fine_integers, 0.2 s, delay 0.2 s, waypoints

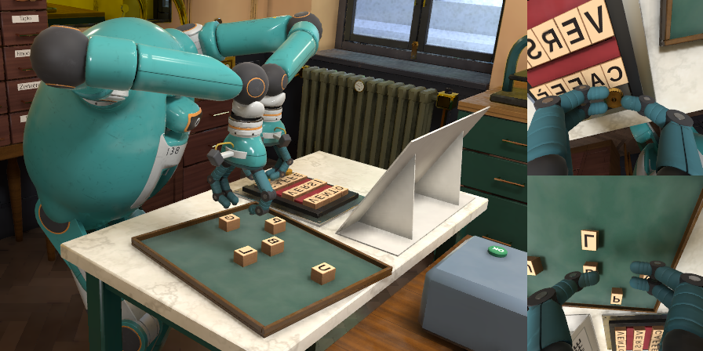R 418 -355 83, 0 0 -100, -92 39 0, 38, tips 0 -28 129, 12 26 131, -12 26 131. L 383 -59 35, 0 1 -100, -71 -71 -1, 15, tips 0 16 129, 12 -16 130, -12 -17 131. Base. Camera 705 -1323 523, -23 91 -34, 96 27 6
41829,-35473,8311,-17309,26211,-43,3778,0,-2840,12912,1152,2648,13098,-1151,2647,13114,38298,-5888,3486,-28979,11981,14,1539,0,1621,12914,1151,-1556,13018,-1152,-1700,13087,0,0,0

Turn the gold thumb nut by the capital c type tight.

41862,-35444,8390,-17158,26328,-73,3845,0,-2833,12914,1152,2648,13108,-1151,2658,13105,38108,-5766,3287,-24899,18998,18,119,0,854,12479,1151,-915,12738,-1151,-915,12679,-1,7,0
